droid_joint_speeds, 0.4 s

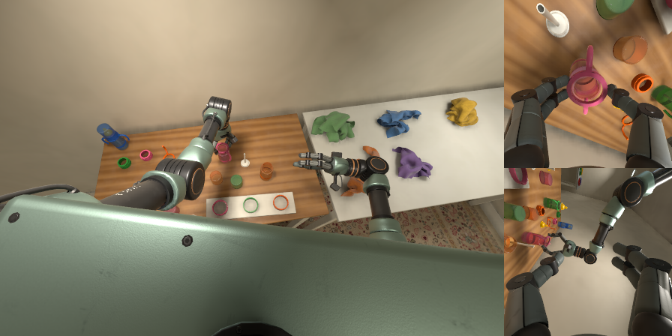R joints 3 16 78 106 -93 -116, 422 -117 297, 0 100 1, -27 -1 96, 72, tips 0 -45 145, 12 44 146, -12 44 146. L joints 32 -6 48 -10 -87 -31, 549 196 115, -10 8 -99, -80 58 13, 52, tips 0 35 145, 12 -34 146, -12 -35 147. Torso joints 930. Base. Camera 115 6 874, 42 5 -91, 12 -99 0

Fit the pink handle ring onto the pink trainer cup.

[0.00, 0.00, -0.01, 0.00, 0.00, 0.00, 0.43, 0.000, 0.000, 0.000, 0.000, 0.000, 0.000, 0.000, 0.000, 0.000, -0.30, 0.07, 0.46, 0.22, 0.13, -0.09, 0.70, 0.000, 0.000, 0.000, 0.000, 0.000, 0.000, 0.000, 0.000, 0.000, 0.000, 0.000, 0.000, 0.000]
